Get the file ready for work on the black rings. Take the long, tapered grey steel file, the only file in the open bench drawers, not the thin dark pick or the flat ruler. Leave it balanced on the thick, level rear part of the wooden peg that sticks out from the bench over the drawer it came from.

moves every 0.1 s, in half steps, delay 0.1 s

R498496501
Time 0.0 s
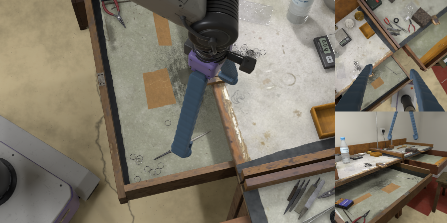C567 R515806378500600500447500415190e424640383

R491510504500502500500
R479530507500506500500
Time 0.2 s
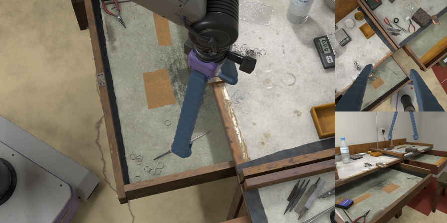C567 R515806378501600500447500415190e424640383

R465554511500514500500
R455572513500522500500
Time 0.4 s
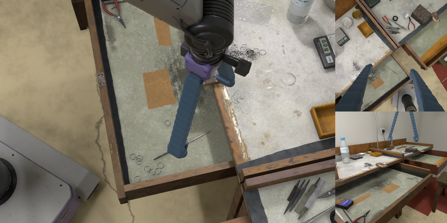C567 R512811379500600500444500417190e424641383

R447586514500528500500
R445592515500532500500
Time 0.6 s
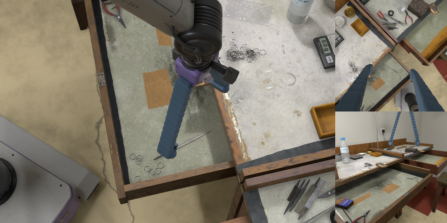C567 R507819380500600500437500423190e425642383

R448594516500534500500
R449594518500534500500
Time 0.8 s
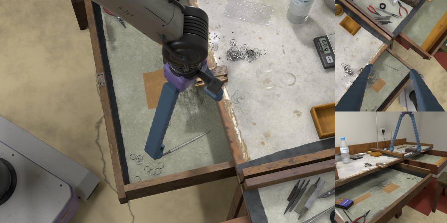C567 R502830382500600500427500431190e428644384

R452596516500532500500
R457598516500528500500
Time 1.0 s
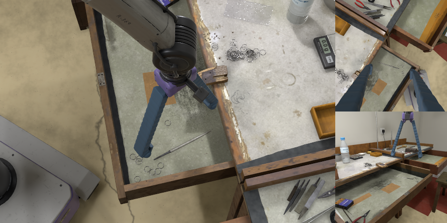C567 R496841383500600500419500441190e431647385

R467594514500520500500
R475584513500512500500
